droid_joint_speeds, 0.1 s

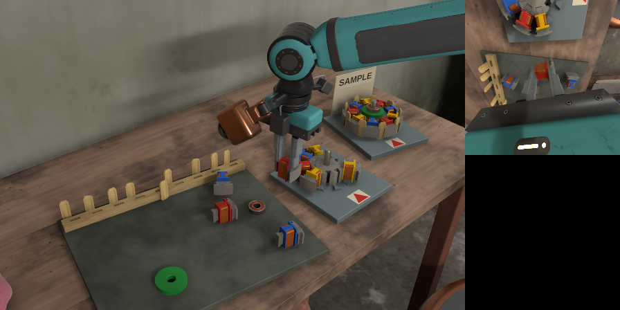R joints 35 -1 109 0 72 -70, 531 -327 128, 0 0 -100, -57 82 0, 24. Camera 855 439 710, -22 -79 -57, -96 27 0

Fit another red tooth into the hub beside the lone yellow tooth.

[0.33, -0.26, 0.29, 0.03, -0.04, -0.16, 1.00]
